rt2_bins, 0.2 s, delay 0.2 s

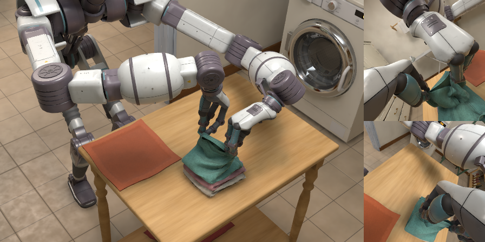R 759 74 962, 3 -39 -92, -7 92 -39, 0, tips 20 53 153, 31 64 155, 3 61 155. L 881 91 961, 3 -37 -93, -8 92 -37, 0, tips 22 -44 153, 31 -62 155, 4 -57 153. Base. Camera 1721 -694 2073, -61 43 -66, 55 83 3

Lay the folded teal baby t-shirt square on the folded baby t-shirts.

0 128 133 122 125 128 128 255 128 128 128 128 128 128 128 128 128 129 132 122 124 126 128 255 128 128 128 128 128 128 128 128 128 128 128 128
